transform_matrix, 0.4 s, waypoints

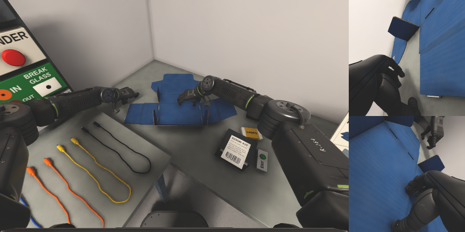R 655 -70 15, 24 -2 -97, 17 99 2, 62, tips 11 3 104, 17 77 105, 3 78 105, -11 79 102, -23 80 90. L 685 245 19, 43 13 -90, -58 80 -16, 28, tips 13 -11 90, 13 -67 91, 5 -37 63, -8 -34 55, -18 -33 50. Base. Head 0 50. Camera 125 1 543, 64 0 -76, 0 -100 0
right matrix: -0.956 0.170 0.240 0.655 0.170 0.985 -0.022 -0.070 -0.240 0.020 -0.971 0.015; gripper: 0.062; thumb: 0.011 0.003 0.104; index: 0.017 0.077 0.105; middle: 0.003 0.078 0.105; ring: -0.011 0.079 0.102; little: -0.023 0.080 0.090
left matrix: -0.695 -0.579 0.427 0.685 -0.586 0.800 0.130 0.245 -0.416 -0.160 -0.895 0.019; gripper: 0.028; thumb: 0.013 -0.011 0.090; index: 0.013 -0.067 0.091; middle: 0.005 -0.037 0.063; ring: -0.008 -0.034 0.055; little: -0.018 -0.033 0.050
base: 0.000 0.000 0.000
head: 0.000 0.872

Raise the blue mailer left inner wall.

right matrix: -0.956 0.172 0.237 0.656 0.168 0.985 -0.036 -0.073 -0.240 0.006 -0.971 0.001; gripper: 0.064; thumb: 0.012 0.001 0.104; index: 0.018 0.077 0.105; little: -0.023 0.080 0.089
left matrix: -0.696 -0.578 0.427 0.688 -0.584 0.801 0.132 0.231 -0.418 -0.158 -0.895 0.000; thumb: 0.014 -0.011 0.090
